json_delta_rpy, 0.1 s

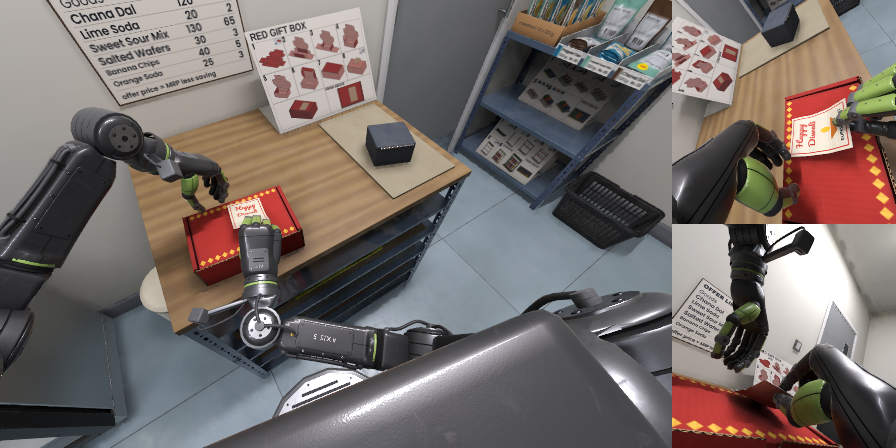R 473 32 961, 90 -6 -43, 41 -23 88, 0, tips 16 43 122, 17 52 124, 6 45 63, -10 43 56, -22 42 51. L 545 106 981, -10 13 -99, -56 81 16, 31, tips 15 -24 124, 21 -70 125, 4 -70 125, -12 -71 122, -28 -73 109. Base. Head -20 54. Camera 92 -23 1430, 55 -20 -81, -34 -94 0

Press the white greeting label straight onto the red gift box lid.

{"right": {"position": {"x": 0.4, "y": -0.1, "z": -0.5}}, "left": {"position": {"x": -1.4, "y": -13.0, "z": -4.9}}}
